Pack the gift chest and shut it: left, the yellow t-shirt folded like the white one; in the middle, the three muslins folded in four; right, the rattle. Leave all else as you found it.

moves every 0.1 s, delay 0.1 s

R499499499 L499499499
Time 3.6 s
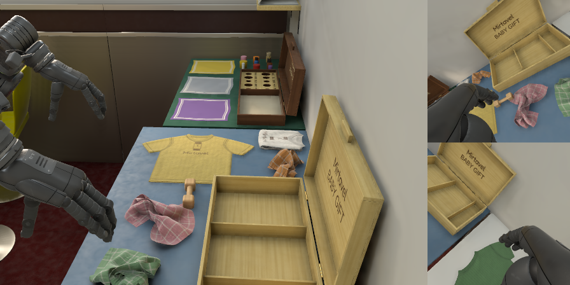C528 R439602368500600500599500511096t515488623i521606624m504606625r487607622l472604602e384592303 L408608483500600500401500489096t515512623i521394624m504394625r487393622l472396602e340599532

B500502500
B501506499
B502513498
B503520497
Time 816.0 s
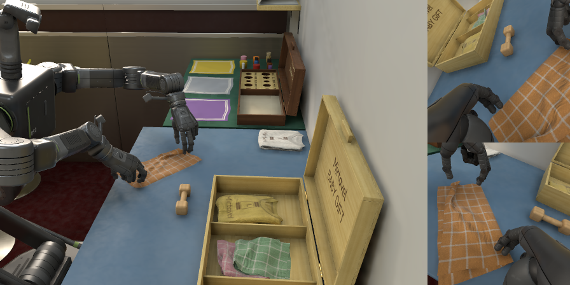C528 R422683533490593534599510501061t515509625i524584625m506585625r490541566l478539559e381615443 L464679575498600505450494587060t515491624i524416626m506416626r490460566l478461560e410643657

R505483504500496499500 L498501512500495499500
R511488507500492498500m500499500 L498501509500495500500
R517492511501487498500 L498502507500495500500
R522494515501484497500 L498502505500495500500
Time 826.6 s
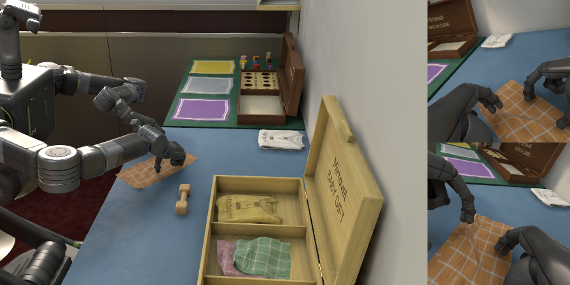C528 R452687554478593529572495569060t515509625i524584625m506585625r490541566l478539559e399632461 L438680570525592468416504446060t515491624i524416626m506416626r490460566l478461560e412655646

R498501501 L500516496e500505494
R498502501500500500500 L499513500e498506500
L499508501e498504502
Le499501501
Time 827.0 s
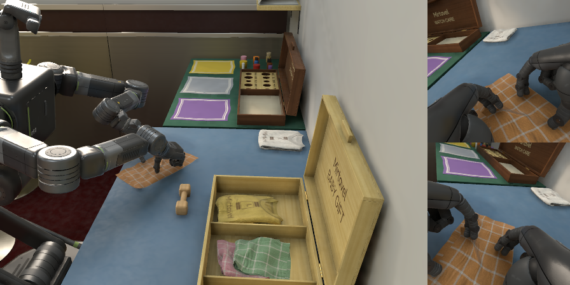C528 R451687554478593529572495569060t515509625i524584625m506585625r490541566l478539559e399633461 L438687569526592471417505444060t515491624i524416626m506416626r490460566l478461560e412657645

hold
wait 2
R499499501
R499499502
hold
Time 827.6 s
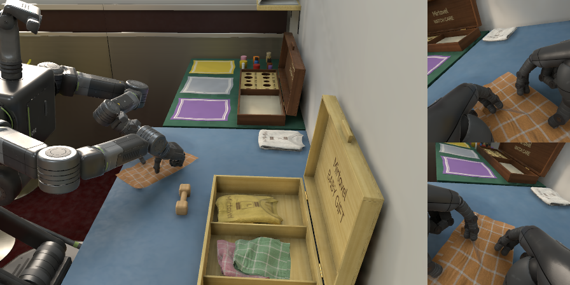C528 R451687554478593529572495569060t515509625i524584625m506585625r490541566l478539559e399633461 L438687569526592470417505444060t515491624i524416626m506416626r490460566l478461560e412657645

hold
hold
L499500500500499500500
R499501500 L499501500
R499502500 L499502500
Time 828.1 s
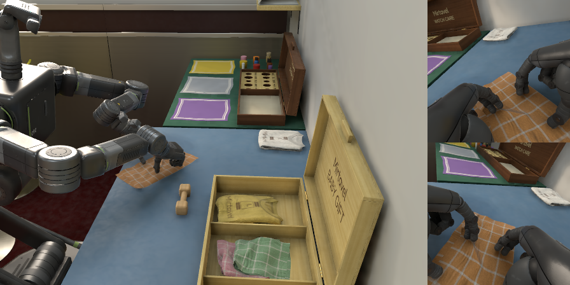C528 R451688555478593529572495569060t515509625i524584625m506585625r490541566l478539559e399633461 L438687569526592471418505443060t515491624i524416626m506416626r490460566l478461560e412657645

R499503500 L499502500
R499503500 L499502500
R499503500 L499503500
R499504500 L500503500
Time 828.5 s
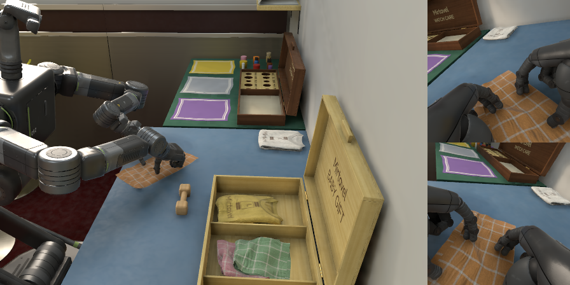C528 R452689555478593529572495569061t516509625i524584625m507585625r490541566l478539559e399634461 L438689568526592471418505443060t515491624i524416626m506416626r490460566l478461560e412658645

L500503500
Rt499501499
Lt499500500
Rt498501500m500500501
hold
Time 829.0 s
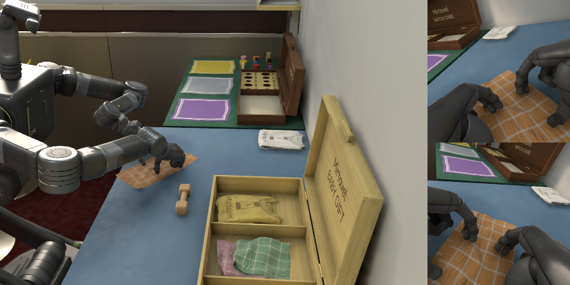C528 R452689555478593529572495569061t516508624i524584625m507584625r490541566l478539559e399634461 L438689568526592470418505443060t516491624i524416626m506416625r490460566l478461560e412658645

hold
R498503500t499506500i500495500m500495500 Lt499495500i500504500m500505500
hold
R499503500i500495500 L499502501i500505500m500505500
R499502500501500500500t499506500i500495500m499495500 Lt499495500i500505500m500505500
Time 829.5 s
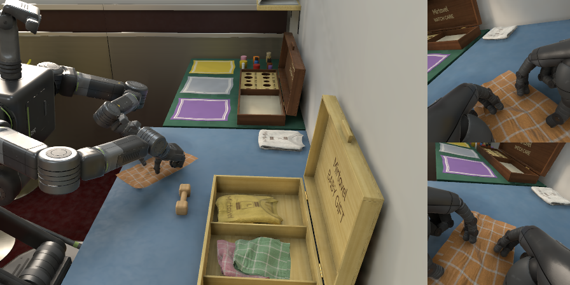C528 R452689555478593529572495569054t516511624i524579625m507581625r490541566l478539559e399634461 L438689568526592470418505443054t516488624i523420626m507419625r490460566l478461560e412658645

Ri500495500 L499502501501500499500i500505500m500505500
Rt499505500i500495500m499495500 Lt499496500i500505500m500505500
R499503499501500499500t499505500i500495500m500495500 L499502500501500499500t499496500i500506500m500505500
Rt499505500i500496500 L499502501501500499500t498496500i500506500m500505500
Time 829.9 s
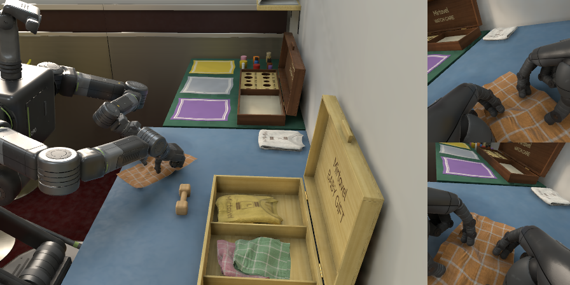C528 R452689555479593531572494569045t517514624i524573625m506575625r490541566l478539559e399634461 L438689568527592471418506444045t517485624i523427626m507424625r490460566l478461560e412658645

R499503499501500499500i500496500m500496500 L499502501501500499500t498495500i500506500m500505500
R499503500501500498500t498505500i500496500m500496500 L499502501502500498500t498495500i500506500m500505500
R499503500501500498500t498505500i500496500m500496500 Lt498495500i500506500m500505500
R499503500502500498500t497506500i500496500m500496500 L499503501502500498500t498495500i500506500m500505500
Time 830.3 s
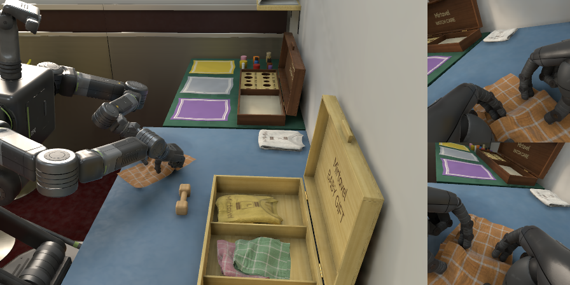C528 R452688554481593532572492569039t518516625i524568625m506570625r490541566l478539559e398635460 L438689568529592472418508444034t517481625i524435626m507431625r490460566l478461560e412658645

R499503501502500498500t497506500i500496500m500496500 L499503501502500498500t498495500i500506500m500505500
R499504501502500498500t497506500i500496500m500496500 L499502501502500498500t497495500i500506500m500505500
R499504500502500497500t497507499i500496500m500496500 L499502501502500497500t497495500i500506500m500505500
R499504500503500497500i500496500m500496500 L499503501503500497500t497495500i500507500m500505500
